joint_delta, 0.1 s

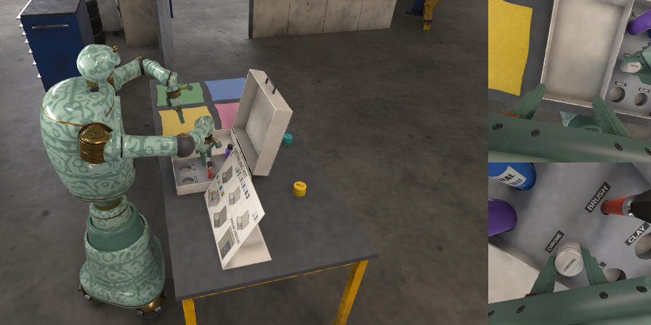R joints 85 -1 -101 67 -123 90 -97, 490 41 58, -1 -1 -100, -64 -77 1, 41. L joints 87 59 -78 131 116 -113 107, 403 231 214, 18 -1 -98, -1 -100 0, 79. Torso joints 333. Base. Camera 292 -1382 1160, 21 76 -61, 97 -25 1

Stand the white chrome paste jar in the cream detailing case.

R494498498496498494501495 B500500500
